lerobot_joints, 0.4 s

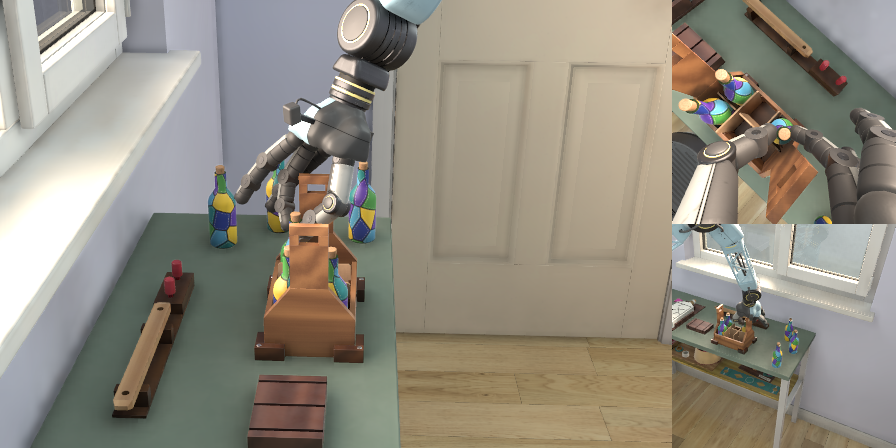R joints 50 51 26 106 19 18 -5, 717 -249 132, 37 27 -89, 66 -75 5, 14, tips 0 -21 175, 30 95 176, 0 16 178, -30 94 177. Torso joints 582. Base. Camera 605 906 670, 5 -90 -42, -100 -5 1
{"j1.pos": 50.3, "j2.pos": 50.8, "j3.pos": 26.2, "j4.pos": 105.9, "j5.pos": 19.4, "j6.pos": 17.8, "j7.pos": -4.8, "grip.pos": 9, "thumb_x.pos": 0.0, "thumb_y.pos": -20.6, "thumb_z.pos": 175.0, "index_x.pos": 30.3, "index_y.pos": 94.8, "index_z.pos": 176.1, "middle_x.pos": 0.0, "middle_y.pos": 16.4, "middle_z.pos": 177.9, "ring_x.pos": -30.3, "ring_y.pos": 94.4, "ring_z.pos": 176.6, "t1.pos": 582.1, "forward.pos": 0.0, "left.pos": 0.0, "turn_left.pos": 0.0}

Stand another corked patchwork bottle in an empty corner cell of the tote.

{"j1.pos": 50.3, "j2.pos": 50.9, "j3.pos": 26.2, "j4.pos": 105.9, "j5.pos": 19.3, "j6.pos": 17.9, "j7.pos": -4.9, "grip.pos": 18, "thumb_x.pos": 0.0, "thumb_y.pos": -28.8, "thumb_z.pos": 175.1, "index_x.pos": 30.3, "index_y.pos": 104.8, "index_z.pos": 171.1, "middle_x.pos": 0.0, "middle_y.pos": 25.5, "middle_z.pos": 177.8, "ring_x.pos": -30.3, "ring_y.pos": 104.4, "ring_z.pos": 171.6, "t1.pos": 582.1, "forward.pos": 0.1, "left.pos": 0.0, "turn_left.pos": 0.0}
